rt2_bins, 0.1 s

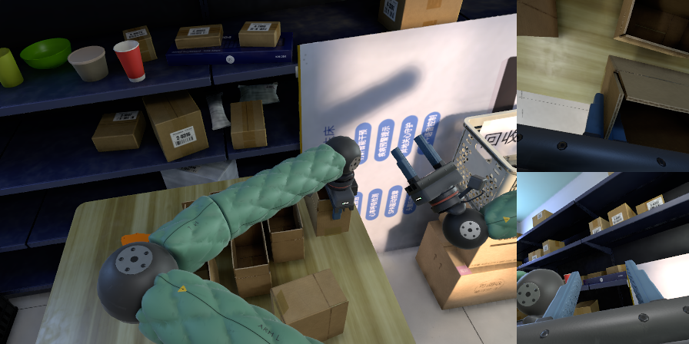R 691 299 424, 66 55 51, 64 -77 0, 62. L 662 447 212, 1 -1 -100, 96 28 1, 2. Camera 25 492 979, 70 17 -69, 15 -99 -9

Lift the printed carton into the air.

0 129 128 128 128 128 128 112 128 128 147 128 128 129 255
